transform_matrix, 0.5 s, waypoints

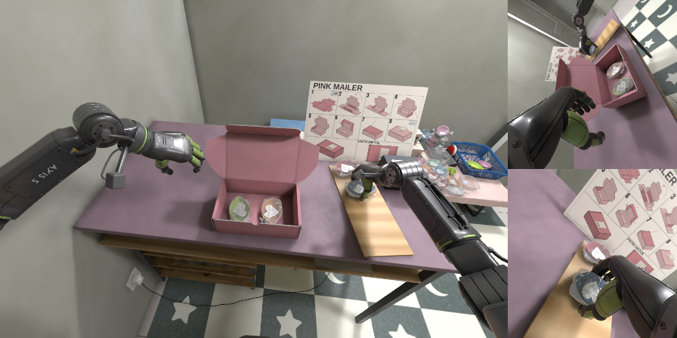R 613 -332 823, 2 -1 -100, 100 7 2, 59, tips 15 7 124, 21 81 125, 4 82 125, -13 78 122, -27 80 110. L 491 216 1013, 33 9 -94, -27 96 0, 50, tips 15 -14 124, 21 -79 126, 4 -79 125, -13 -80 122, -28 -82 109. Base. Head 3 46. Camera 92 14 1430, 70 3 -71, 5 -100 1
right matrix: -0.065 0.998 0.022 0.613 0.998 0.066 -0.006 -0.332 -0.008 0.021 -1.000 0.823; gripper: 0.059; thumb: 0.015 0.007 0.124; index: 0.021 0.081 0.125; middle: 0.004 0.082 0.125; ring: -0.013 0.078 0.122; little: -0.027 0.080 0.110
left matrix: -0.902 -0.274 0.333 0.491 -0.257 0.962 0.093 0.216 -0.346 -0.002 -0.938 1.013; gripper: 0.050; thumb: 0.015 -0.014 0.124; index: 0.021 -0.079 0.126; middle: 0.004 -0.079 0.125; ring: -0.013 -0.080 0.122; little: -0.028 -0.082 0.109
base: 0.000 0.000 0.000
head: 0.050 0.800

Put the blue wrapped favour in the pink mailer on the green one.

right matrix: -0.111 0.993 0.043 0.588 0.993 0.112 -0.032 -0.325 -0.036 0.039 -0.999 0.881; gripper: 0.044; thumb: 0.015 0.021 0.124; index: 0.020 0.073 0.125; middle: 0.004 0.079 0.124; ring: -0.013 0.076 0.122; little: -0.027 0.079 0.110
left matrix: -0.902 -0.274 0.333 0.492 -0.257 0.962 0.093 0.216 -0.346 -0.001 -0.938 1.012; thumb: 0.015 -0.014 0.125; index: 0.021 -0.079 0.125; middle: 0.004 -0.080 0.125; ring: -0.013 -0.079 0.122
